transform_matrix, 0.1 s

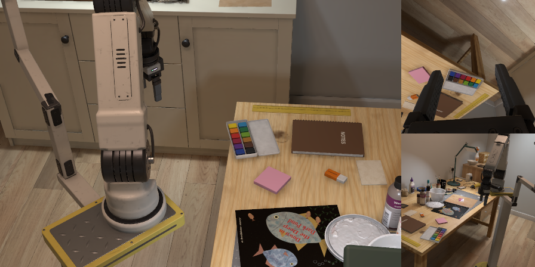R 360 317 285, 0 0 -100, 0 100 0, 62. Camera -288 -844 1209, 44 64 -63, 80 -60 -5
matrix: -1.000 0.000 0.001 0.360 0.000 1.000 0.001 0.317 -0.001 0.001 -1.000 0.285; gripper: 0.062

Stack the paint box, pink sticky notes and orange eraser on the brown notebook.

matrix: -0.998 -0.061 -0.018 0.384 -0.062 0.998 0.031 0.309 0.016 0.032 -0.999 0.274; gripper: 0.024
